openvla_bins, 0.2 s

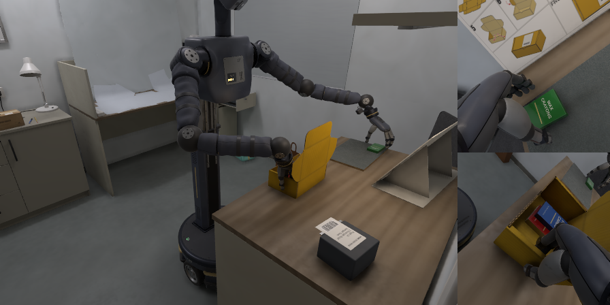R 221 130 1094, -2 93 38, 62 -29 73, 4, tips 15 32 124, 21 52 125, 4 51 123, -12 48 122, -27 88 110. L 760 -47 1417, 1 90 43, -67 -31 68, 84, tips 15 3 125, 21 -96 126, 4 -96 126, -12 -97 122, -28 -97 106. Base. Camera 1442, -1 -90 -43

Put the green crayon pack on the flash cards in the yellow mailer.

128 128 128 128 128 128 0 128 128 128 128 128 128 128 128 128 128 128 128 128 128 128 128 136 133 128 130 129 207 128 128 128 128 128 128 128 129 128 128 129 128 128 128 128 128 128 128
